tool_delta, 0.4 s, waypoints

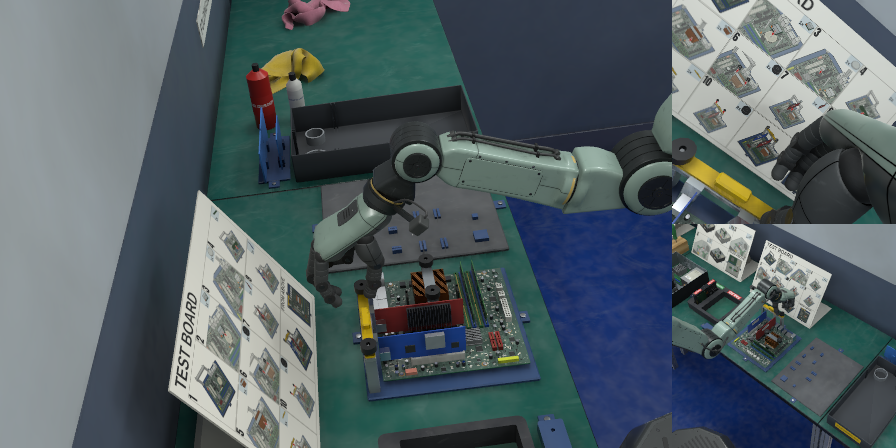R -87 880 970, 1 100 0, -100 1 -5, 34, tips 20 28 150, 31 81 150, 8 80 150, -13 48 79. Base. Camera 991, -8 61 79, 99 12 0

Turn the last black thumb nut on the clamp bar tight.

R481525500499500500494t499506498i500500500m500500500r500500500 B500500500
